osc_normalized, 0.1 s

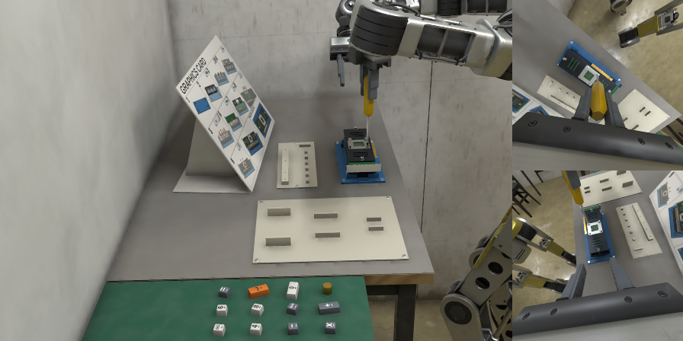R 477 41 154, -37 60 -71, 85 53 0, 44. L 358 195 194, 0 0 -100, -83 56 0, 22. Base. Camera -238 1463 722, 53 -71 -46, -82 -57 -7

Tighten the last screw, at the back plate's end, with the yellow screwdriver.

[0.000, 0.000, 0.000, 0.000, 0.000, 0.000, 0.20, -0.002, 0.002, 0.016, 0.000, 0.000, 0.000, 0.99, 0.000, 0.000, 0.000]
